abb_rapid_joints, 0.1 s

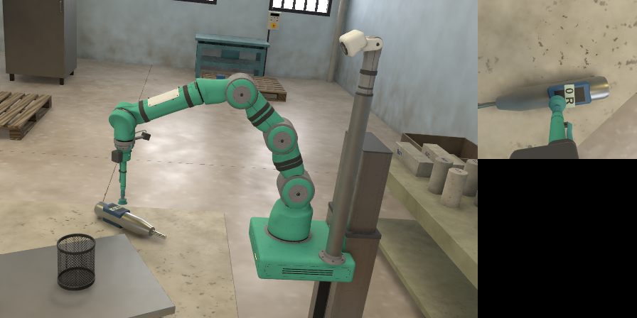R joints 2 24 12 79 -22 77 -76, 651 -18 967, 0 0 -100, 79 -61 0, 40. Torso joints 526. Camera 481 1622 1773, -12 -93 -35, -99 9 11
MoveAbsJ [1.8,23.7,11.8,79.1,-21.8,77.2,-76.2], vmax, fine, tool0;
g_MoveTo 40.0;
Set_torso [526.1];

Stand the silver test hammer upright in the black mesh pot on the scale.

MoveAbsJ [1.7,24.0,12.2,79.2,-21.5,76.3,-75.7], vmax, fine, tool0;
